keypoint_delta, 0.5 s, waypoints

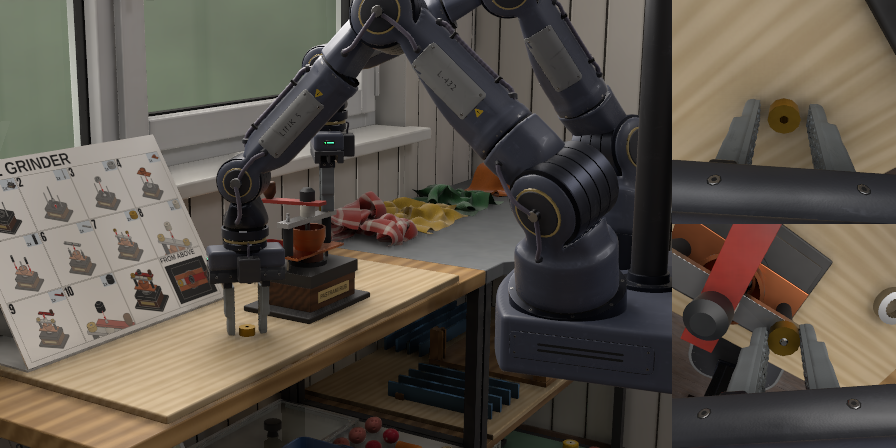R -16 346 1733, 0 100 0, -9 0 100, 24. L -134 493 1533, 0 100 0, 98 0 22, 36. Base. Camera 520, 0 22 98, 100 0 0

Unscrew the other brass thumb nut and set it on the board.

R500500500510499530489499471 L499452499501500495500500502 B500500500
